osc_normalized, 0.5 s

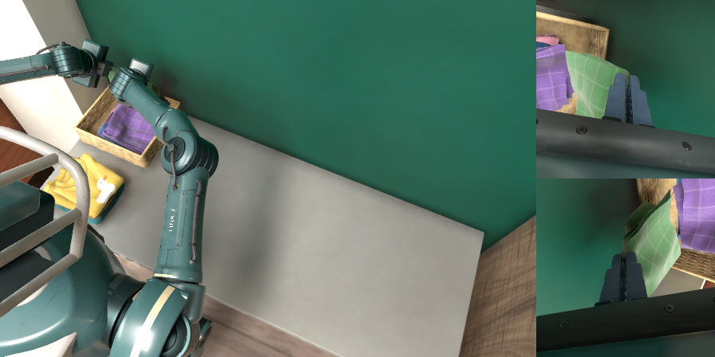R 616 189 980, 62 32 -72, -77 6 -64, 4. L 617 303 983, 65 14 -75, 76 -5 65, 4. Base. Camera -15 -396 1911, 46 15 -88, 39 -92 5

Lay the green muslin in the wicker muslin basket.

[0.117, 0.003, -0.119, 0.063, -0.136, -0.008, 0.90, 0.125, 0.002, -0.122, -0.003, -0.133, -0.002, 0.89, 0.000, 0.000, 0.000]
